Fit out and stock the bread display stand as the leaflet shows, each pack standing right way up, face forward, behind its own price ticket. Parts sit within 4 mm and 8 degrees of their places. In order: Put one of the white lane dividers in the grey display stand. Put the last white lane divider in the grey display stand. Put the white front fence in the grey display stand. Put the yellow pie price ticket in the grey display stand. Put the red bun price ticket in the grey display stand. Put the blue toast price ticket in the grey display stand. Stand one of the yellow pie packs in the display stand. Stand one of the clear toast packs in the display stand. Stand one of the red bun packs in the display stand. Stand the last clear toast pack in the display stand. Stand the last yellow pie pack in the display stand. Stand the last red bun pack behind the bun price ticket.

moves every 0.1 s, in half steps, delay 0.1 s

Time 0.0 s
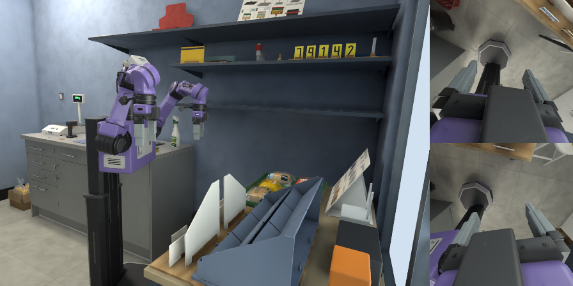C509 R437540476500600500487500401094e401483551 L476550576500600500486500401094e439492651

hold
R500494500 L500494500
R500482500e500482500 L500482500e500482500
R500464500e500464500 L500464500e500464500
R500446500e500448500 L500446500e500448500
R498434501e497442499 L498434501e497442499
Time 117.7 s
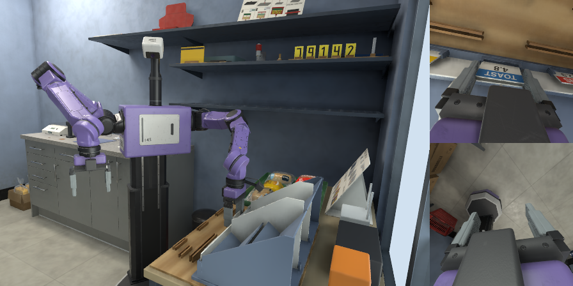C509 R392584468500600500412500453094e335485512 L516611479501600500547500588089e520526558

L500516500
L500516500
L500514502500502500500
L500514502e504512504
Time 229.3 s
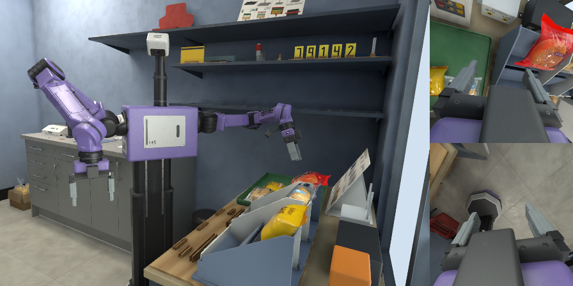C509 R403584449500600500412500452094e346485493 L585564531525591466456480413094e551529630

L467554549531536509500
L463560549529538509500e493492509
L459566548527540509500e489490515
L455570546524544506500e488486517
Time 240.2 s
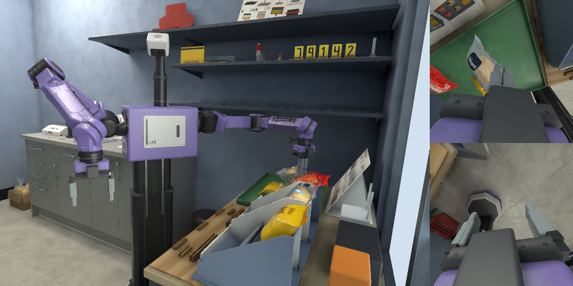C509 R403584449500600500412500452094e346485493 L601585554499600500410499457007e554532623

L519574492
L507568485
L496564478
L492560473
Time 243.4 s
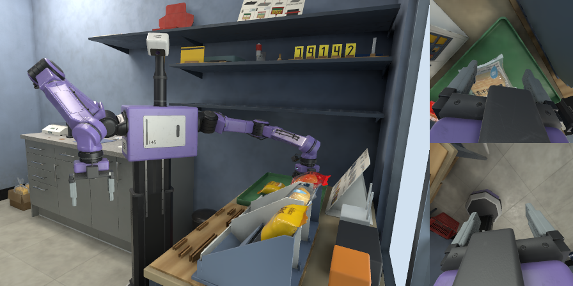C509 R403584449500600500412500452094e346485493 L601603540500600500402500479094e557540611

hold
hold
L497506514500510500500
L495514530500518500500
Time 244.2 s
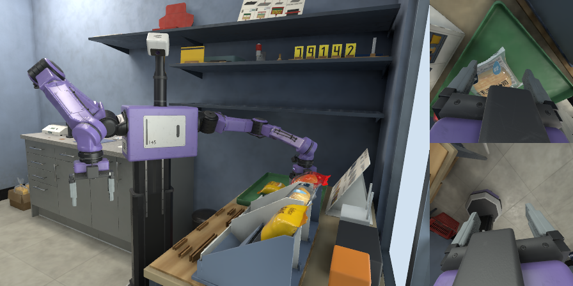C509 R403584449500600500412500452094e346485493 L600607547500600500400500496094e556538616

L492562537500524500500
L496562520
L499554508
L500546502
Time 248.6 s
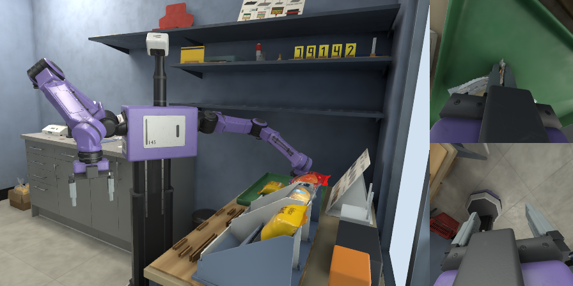C509 R402584449500600500412500452094e346485493 L599626552501600499400501509011e555540617

hold
L500506504500500502500
hold
hold
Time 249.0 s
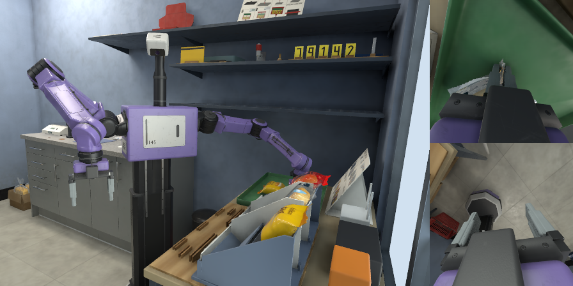C509 R402584449500600500412500452094e346485493 L599626552501600500400501509011e555540617

L502492504
L502470502
L502448502
L500430500
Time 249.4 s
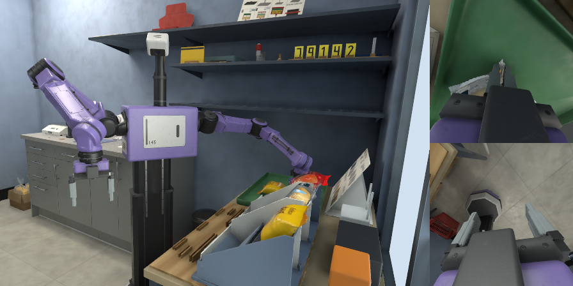C509 R403584449500600500412500452094e346485493 L599624553500600500400500509010e555539618

L500420502
L496416500
L496416500502498500500
L494416499
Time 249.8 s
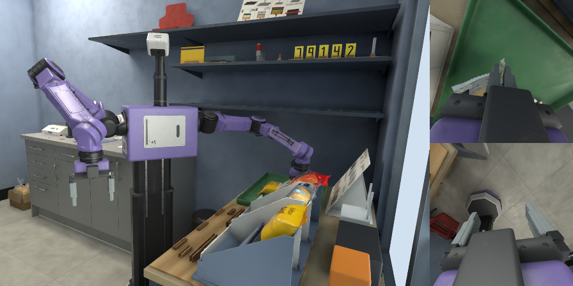C509 R403584449500600500412500452094e346485493 L599611553500600499400500509011e555536621

L490412501502496500500
L484404500500494500500
L480398500500494500500
L476396500500492500500
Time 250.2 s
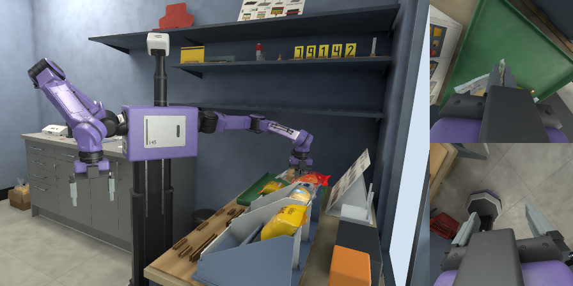C509 R403584449500600500412500452094e346485493 L597597553501600499400501507011e553533624

L474404500502492500500
L476420500502492500500
L484444500
hold
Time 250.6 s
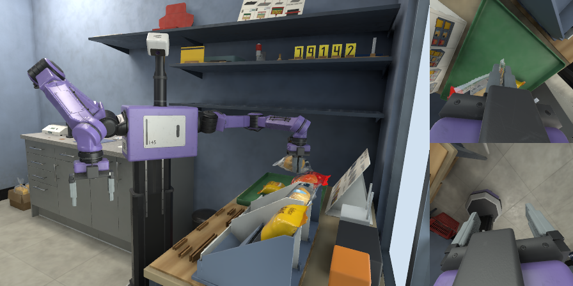C509 R403584449500600500412500452094e346485493 L593582553501600499400501502011e552531627

L496488500
hold
hold
hold
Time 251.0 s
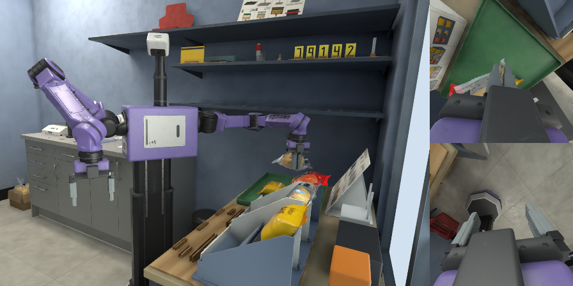C509 R403584449500600500412500452094e346485493 L592579553501600500400501502010e552531627

hold
L500498500
hold
hold
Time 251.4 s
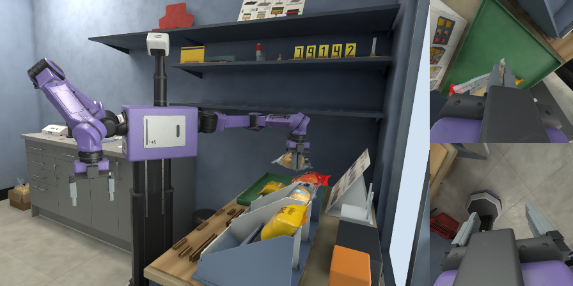C509 R403584449500600500412500452094e346485493 L592579553501600500400501502010e552531627

hold
hold
hold
hold
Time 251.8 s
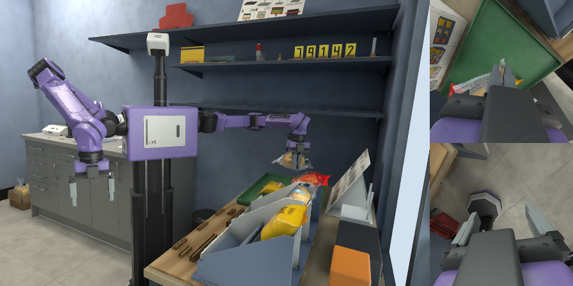C509 R403584449500600500412500452094e346485493 L592579553501600500400501502010e552531627

hold
hold
hold
hold
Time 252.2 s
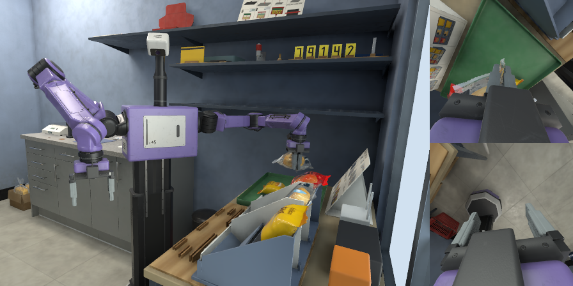C509 R403584449500600500412500452094e346485493 L592579553501600500400501502010e552531627

hold
hold
hold
hold
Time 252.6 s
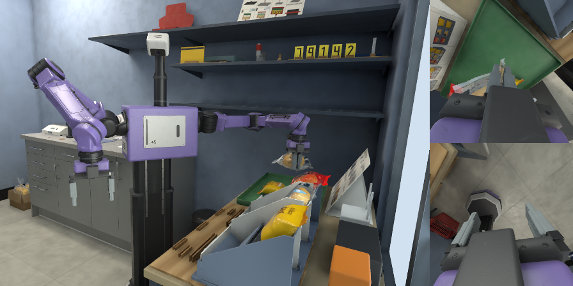C509 R403584449500600500412500452094e346485493 L592579553501600500400501502010e552531627

hold
hold
hold
hold
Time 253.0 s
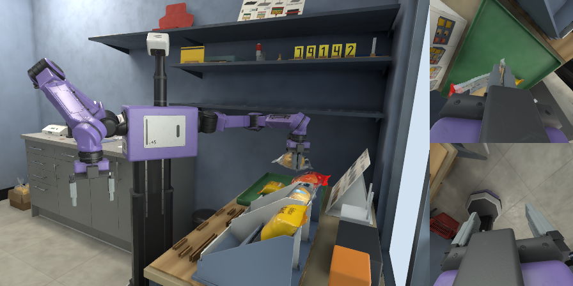C509 R403584449500600500412500452094e346485493 L592579553501600500400501502010e552531627

hold
hold
L488482483500498500500
L475464462500496500500
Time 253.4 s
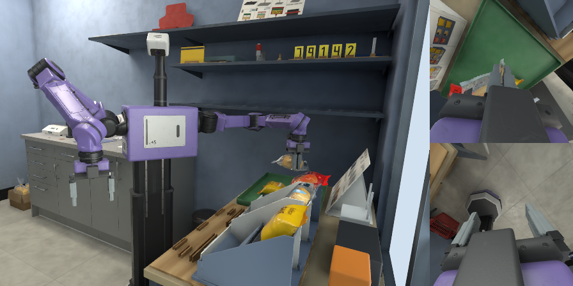C509 R403584449500600500412500452094e346485493 L592579553501600500400501502009e552531627

L460442436500494500500
L451430421502494500500
L445424406500494496500
L441428398497492492500
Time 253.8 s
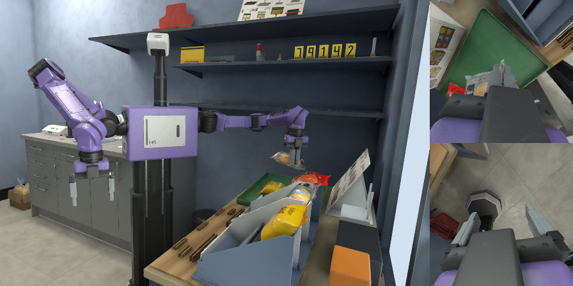C509 R403584449500600500412500453094e346485493 L586570543501600500400501498009e555531621

L442438392493492485500
L440448388492492479500
L441458382488492473500e512500413
L441466378487490469500e509502406
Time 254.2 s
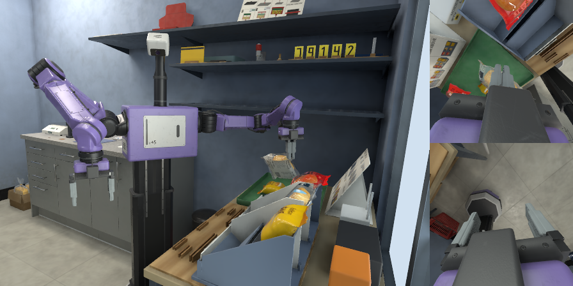C509 R403584449500600500412500452094e346485493 L577560525509600497401509494004e558531608

L441470376485490466500e503502402
L443472376485492464500e496498395
L443474376483492464500e490496393
L443476376483492464500e482494390
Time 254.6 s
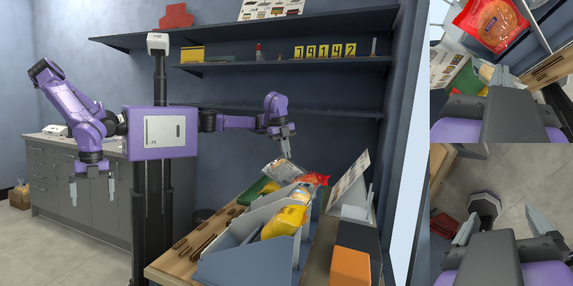C509 R403584449500600500412500452094e346485493 L567555505528596490404527487003e559531592

L441476376483492462500e474494387
L439478376483492462500
L441486380482492460500
L440492388480492458500
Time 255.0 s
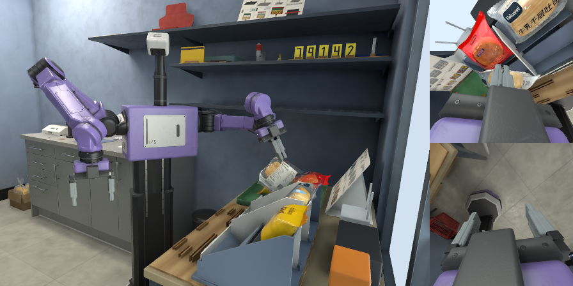C509 R403584449500600500412500453094e346485493 L558552485547587484413544479003e555530573

L443502398478494454500e454508411
L444510408478496454500e450516415
L447520419478496454500e451522425
L449526427478496454500e452520433
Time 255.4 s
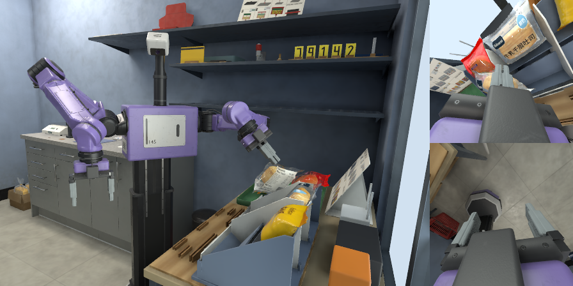C509 R403584449500600500412500453094e346484493 L548552468568570478427561470002e547530557

L450530433478498454500e447522439
L451530439480498456500e445524441
L459526450483498462500
L470520461487498471500
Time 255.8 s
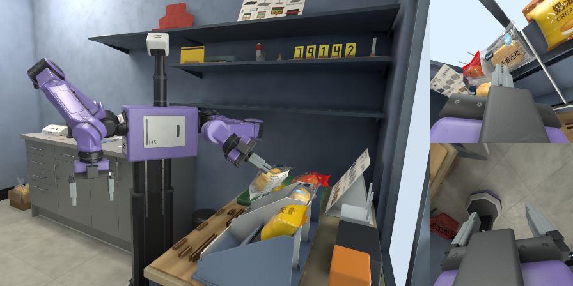C509 R403584449500600500412500452094e346485493 L540557457583548472444573460002e538533546

L482512476
L491506489
hold
hold
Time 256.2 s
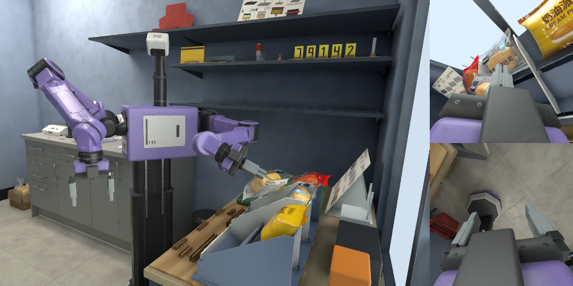C509 R402584449500600500412500452094e346485493 L537559453588539471452576457002e533535541

hold
hold
hold
hold
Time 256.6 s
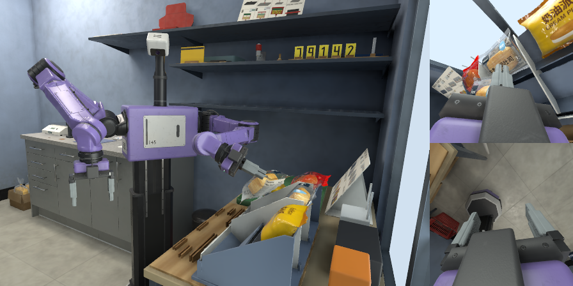C509 R403584449500600500412500452094e346485493 L537559453588539471452576457002e533535541

hold
hold
hold
hold
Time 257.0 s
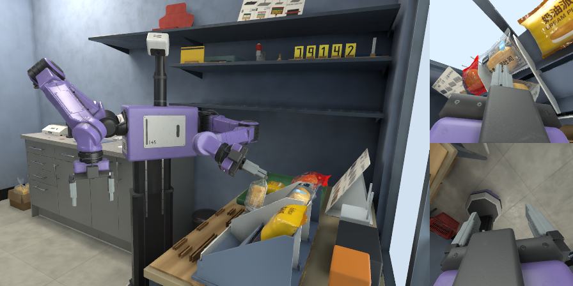C509 R403584449500600500412500452094e346485493 L537559453587539471452576457002e533535541

L500500500500500498495
hold
hold
hold
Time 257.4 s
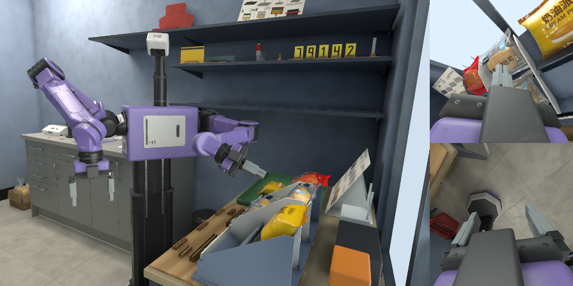C509 R403584449500600500412500452094e346485493 L537559453588538471452577457000e533535541

hold
hold
hold
L502500504498500502540
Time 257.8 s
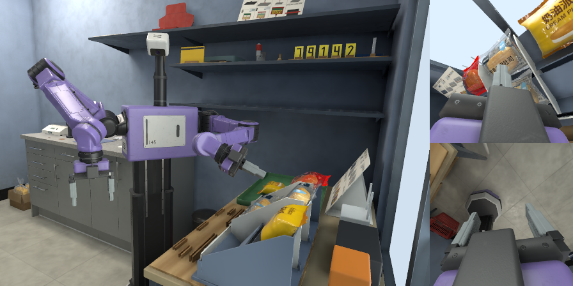C509 R403584449500600500412500452094e346485493 L537559453588538471453577457000e533535541

L514502523497496508540
L530504547495490516540e535506531
L547506575494482526540e551510551
L559508598491476533540e566506572
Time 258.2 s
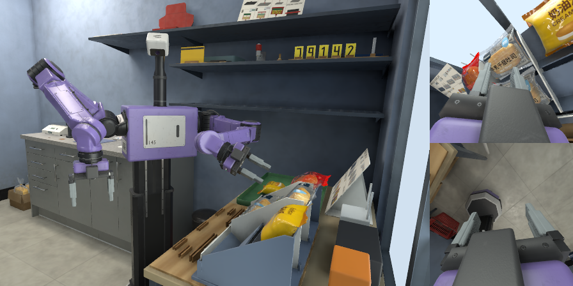C509 R402584449500600500412500452094e346485493 L539559458587542473450573454055e535535543

L566508611490474539524e572502589
L569508617488472541500e569484595
L569508617488472541500e565474603
L567506617488470541500e558470608
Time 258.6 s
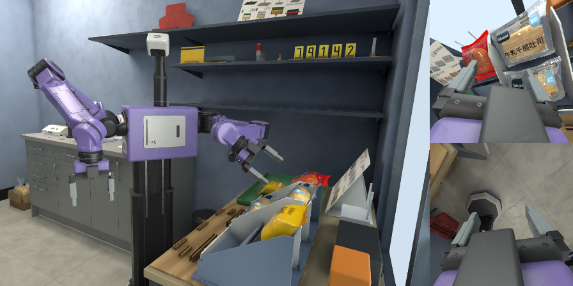C509 R403584449500600500412500452094e346485493 L550561475579558481443559443094e546536556

L567508617490472541500e549482615
L567508617490472541500e543490621
L567508617490472541500e533496624
L565508617490470541500e524498625
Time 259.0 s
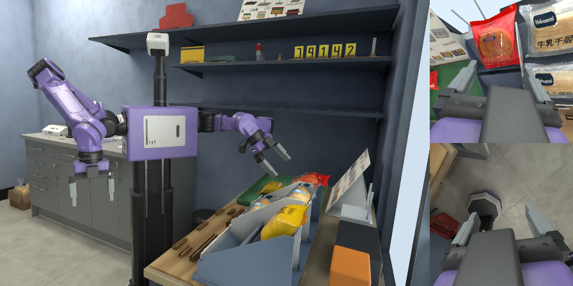C509 R403584449500600500412500452094e346485493 L561562493566574488441541431094e555532575

L565508617490470541500
L564506614490470541500
L562506614488472541500
L559508616488470539500
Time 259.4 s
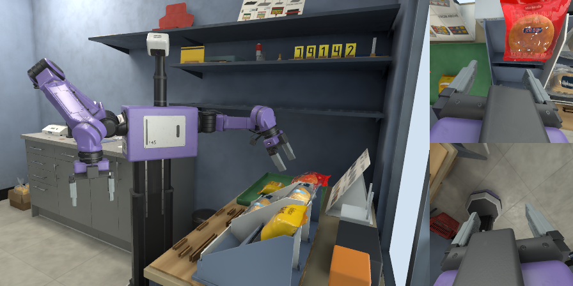C509 R403584449500600500412500452094e346485493 L572563512549587493446524419094e559532595

L551516617488468537500
L543522619491466535500
L529532621491464533500
L517542622493460529500
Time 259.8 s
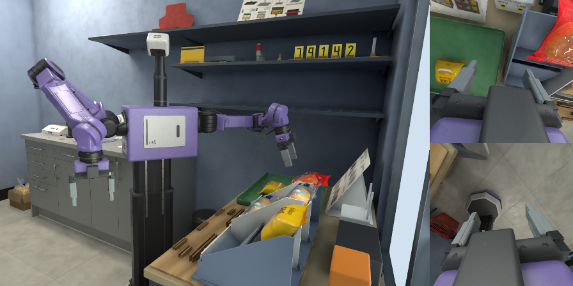C509 R403584449500600500412500452094e346485493 L580566531531595494458508410094e557531614

L501552621494458526500
L489560619496454522500e444488601
L477566618496454518500e441484597
L471570618499452516500
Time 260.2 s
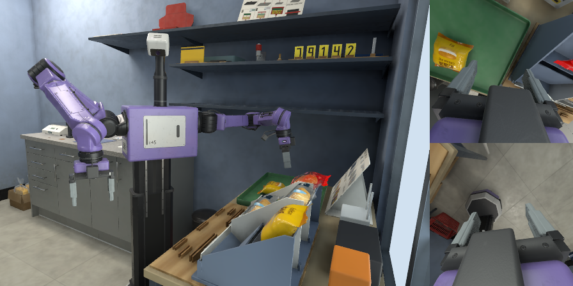C509 R403584449500600500412500452094e346485493 L581575551518598496480499402094e550530632

L467572615499452514500
L465574615499452514500
L463574615499452514500
L463574615499452514500
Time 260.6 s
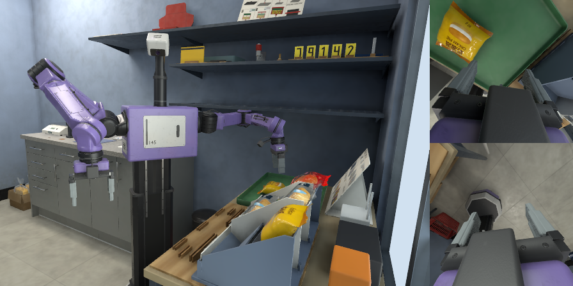C509 R403584449500600500412500452094e346485493 L576587570511599499507498400094e539528647

L463574615499452514500
L465572611499454514500
L469562594499462512500
L477548572499470510500e456484524
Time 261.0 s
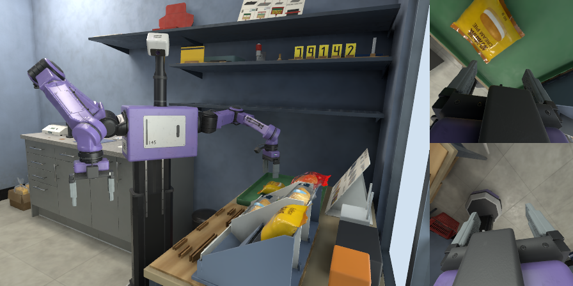C509 R403584449500600500412500452094e346485493 L570599588504600500534498406094e526525657

L486528545499482506500
hold
hold
L498502502
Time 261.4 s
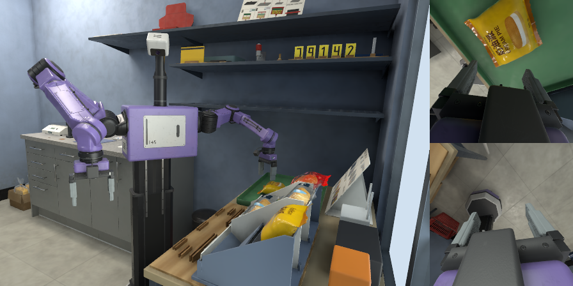C509 R403584449500600500412500453094e346485493 L568604596501600499543499410094e520523660

hold
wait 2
L504526500
L506552499
L508576499500502500500
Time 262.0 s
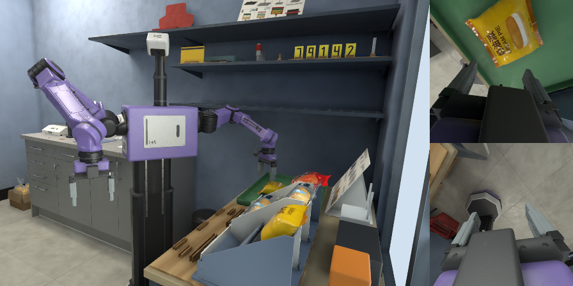C509 R403584449500600500412500452094e346485493 L568605596500600499543499410094e520523660

L506582499
L506572501
L502556500500502498500
L500546502
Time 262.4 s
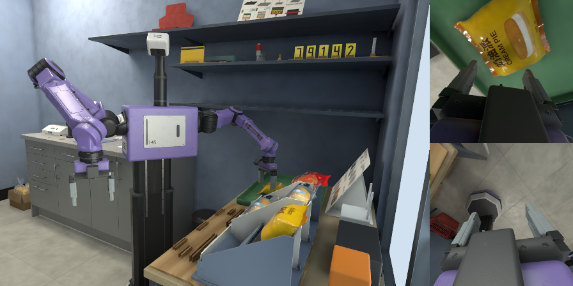C509 R403584449500600500412500452094e346485493 L569617596500600499543499409094e525526658

L500540500
L500538500
L500536500
L500526500
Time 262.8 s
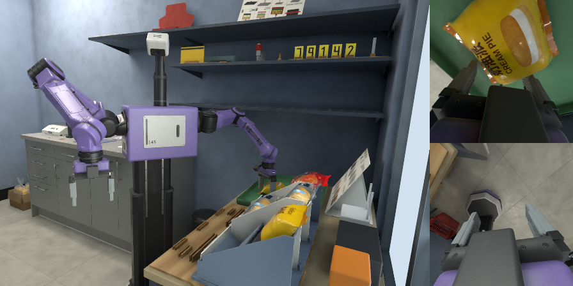C509 R403584449500600500412500452094e346485493 L569624596501600500542499409094e528527656

hold
L502510500498500500490
L504510500498500500490
L504508500498500500490
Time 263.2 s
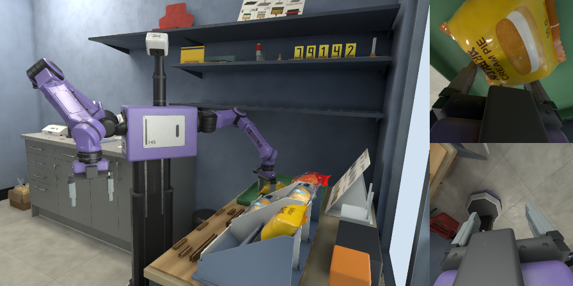C509 R402584449501600500412501452094e346485493 L569626596501600501542500409093e529528655

L504510500496500500490
L504510500496502500490
L504510498496502500490
L504510496496502500490
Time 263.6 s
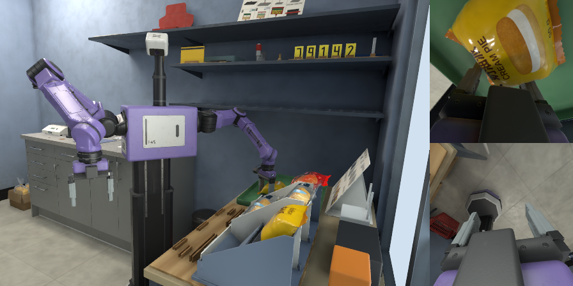C509 R402584449501600500412501452094e346485493 L568626596501600502542501409076e529528655

L504510496496500500490
L504508496496500500490
L504508496496500500490
L504506498496502500490
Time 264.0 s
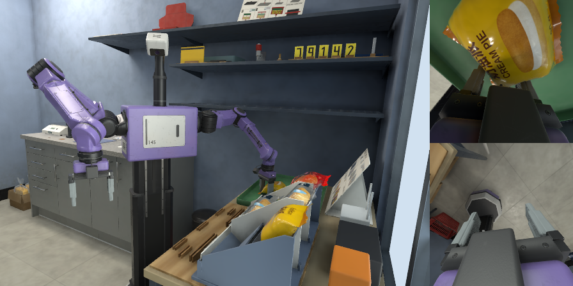C509 R402584449501600500412500452094e346485493 L569627596500600502542501409061e530528655

L502506498496502500490
L504506498496500500490
L502506496496500500490
L502506496496500500490
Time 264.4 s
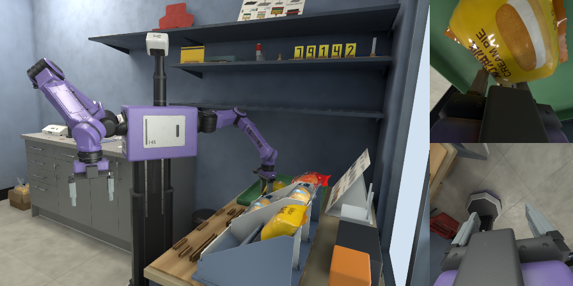C509 R402584449501600500412500452094e346485493 L569627596500600501542501409047e529528655

L502506498498500500490
L502506498498500500490
L502506498498500500490
L502506498498502500490
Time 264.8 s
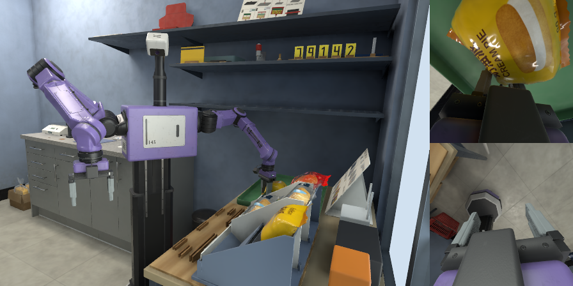C509 R402584449501600500412500452094e346485493 L569627596500600501542501409036e529528655

L502506496496502500490
L502506496498502500490
L502506496498500500490
L502506498498500500490
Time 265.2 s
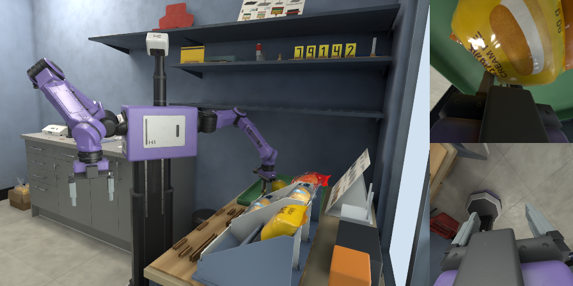C509 R402584449501600500412500452094e346485493 L569627596501600501542500409027e529528655

L502506498498500500490
L502506498498500500490
L502506498498500500491
L502506498498500500491
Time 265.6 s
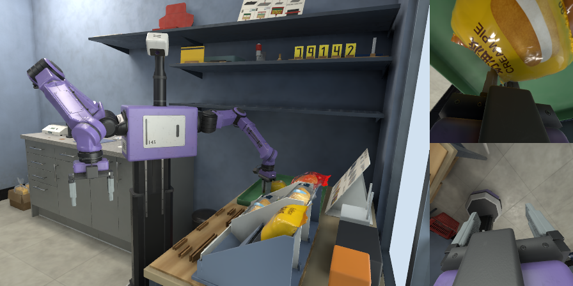C509 R402584449501600500412500452094e346485493 L569627596501600501542500409018e529528655

L502506498498500500492
L502506496498500500492
L502506496498500502493
L502492496498500502493
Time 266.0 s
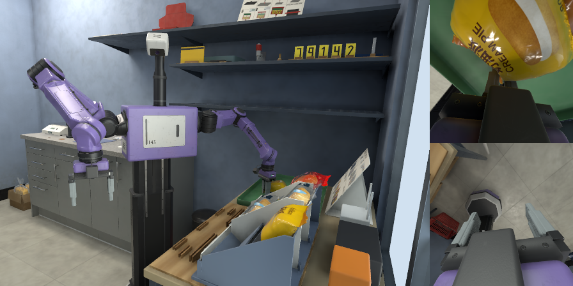C509 R402584449501600500412500452094e346485493 L569627596501600501542500409013e529528655

L502472498498500502494
L502448498498502500495
L500428500498502500495e466490523
L500420498498504498500
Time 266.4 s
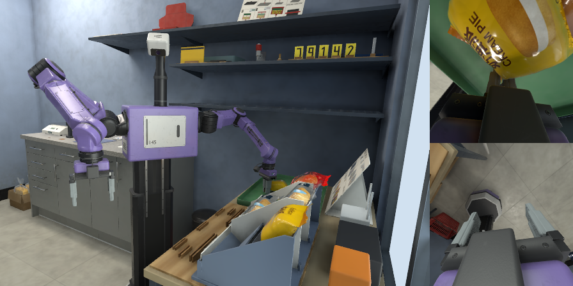C509 R403584449500600500412500453094e346485493 L569623596500600500542500409008e528527656

L505418494500506500500
L513420489500514500500
L524420482500524500500
L530426477500534500500
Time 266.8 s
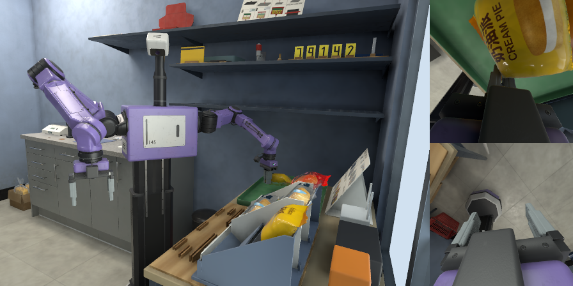C509 R402584449500600500412500453094e346485493 L570610595501600499539499408008e523525659

L537432471500540500500
L539440470500544500500
L541446466500546500500
L543448466502546498500
